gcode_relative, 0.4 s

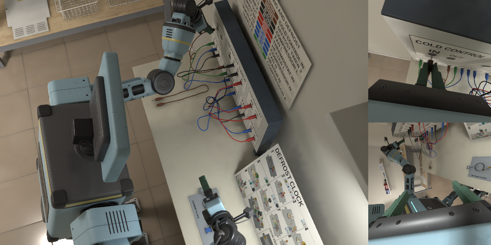R 407 -232 388, 2 84 -55, 23 -54 -81, 110. L 649 482 262, 52 -2 -85, -1 -100 2, 11. Base. Camera 257 -527 1623, 10 41 -91, 96 -29 -2

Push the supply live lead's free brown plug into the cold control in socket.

T2 G91 G1 X10.0 Y-0.6 Z0.1 A0.0 B0.0 C0.0 S0.0
M100 (base) -0.3 0.0 0.0
